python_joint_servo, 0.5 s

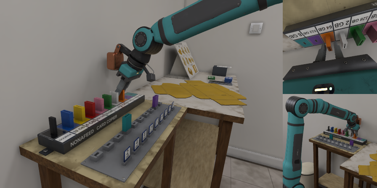R joints 8 4 109 7 38 -12, 775 -87 66, 50 0 -87, 0 100 0, 25. Camera 415 482 258, 41 -87 -29, -90 -44 4
arm.servo_j([0.144, 0.064, 1.899, 0.114, 0.663, -0.214])
arm.gripper.move(0.025)

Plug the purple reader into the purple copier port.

arm.servo_j([0.137, 0.049, 1.865, 0.074, 0.709, -0.140])
